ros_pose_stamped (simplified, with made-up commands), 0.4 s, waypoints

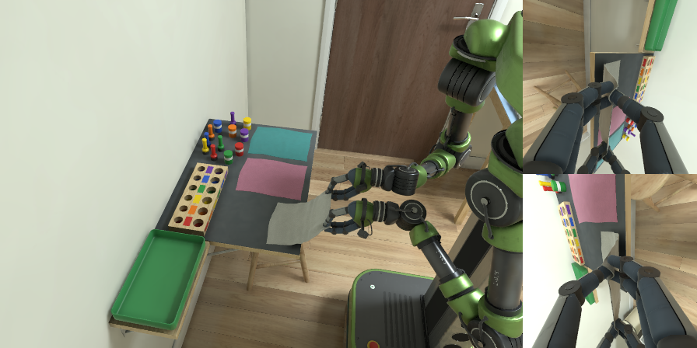R 409 -70 120, 75 0 -66, -66 0 -75, 0, tips 0 -4 146, 12 5 148, -12 4 147. L 405 70 120, 75 0 -66, 66 0 75, 0, tips 0 6 146, 12 -3 148, -12 -3 146. Base. Camera 466 843 1045, 14 -71 -69, -98 -19 0
right_pose: {position: {x: 0.4090, y: -0.0701, z: 0.1201}, orientation: {x: -0.643, y: 0.645, z: -0.292, w: 0.293}}
right_gripper: {position: 0.0000}
right_thumb: {thumb_x: 0.0000, thumb_y: -0.0037, thumb_z: 0.1458}
right_index: {index_x: 0.0115, index_y: 0.0052, index_z: 0.1478}
right_middle: {middle_x: -0.0115, middle_y: 0.0037, middle_z: 0.1472}
left_pose: {position: {x: 0.4050, y: 0.0702, z: 0.1198}, orientation: {x: 0.644, y: 0.644, z: 0.292, w: 0.293}}
left_gripper: {position: 0.0000}
left_thumb: {thumb_x: 0.0000, thumb_y: 0.0060, thumb_z: 0.1456}
left_index: {index_x: 0.0115, index_y: -0.0034, index_z: 0.1477}
left_middle: {middle_x: -0.0115, middle_y: -0.0027, middle_z: 0.1460}
base: {forward: 0.0000, left: 0.0000, turn_left: 0.000}

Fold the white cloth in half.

right_pose: {position: {x: 0.4190, y: -0.0720, z: 0.1220}, orientation: {x: -0.665, y: 0.665, z: -0.240, w: 0.240}}
right_thumb: {thumb_x: 0.0000, thumb_y: 0.0264, thumb_z: 0.1243}
right_index: {index_x: 0.0115, index_y: -0.0217, index_z: 0.1327}
right_middle: {middle_x: -0.0115, middle_y: -0.0221, middle_z: 0.1324}
left_pose: {position: {x: 0.4150, y: 0.0700, z: 0.1214}, orientation: {x: 0.665, y: 0.665, z: 0.239, w: 0.240}}
left_thumb: {thumb_x: 0.0000, thumb_y: -0.0245, thumb_z: 0.1254}
left_index: {index_x: 0.0115, index_y: 0.0225, index_z: 0.1320}
left_middle: {middle_x: -0.0115, middle_y: 0.0191, middle_z: 0.1332}
